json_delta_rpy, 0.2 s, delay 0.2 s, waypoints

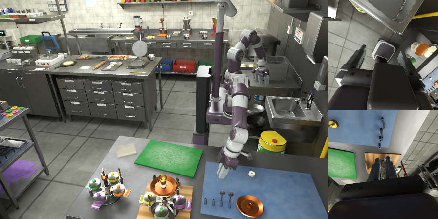R -2 -692 229, -26 -10 -96, 33 -95 1, 16. L 316 387 234, 19 -10 -98, 32 -93 16, 94. Base. Camera -41 -1513 1041, -22 84 -50, 97 23 -5

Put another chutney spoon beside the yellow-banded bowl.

{"right": {"position": {"x": 9.7, "y": 2.3, "z": -20.0}, "rotation": {"roll": 0.0, "pitch": 0.1, "yaw": 0.0}, "grip": 0.59}, "left": {"position": {"x": 1.9, "y": 0.5, "z": 0.0}, "rotation": {"roll": -0.1, "pitch": 0.1, "yaw": 0.0}}, "base": {"forward": 0.2, "left": 0.1, "turn_left": 0.0}}
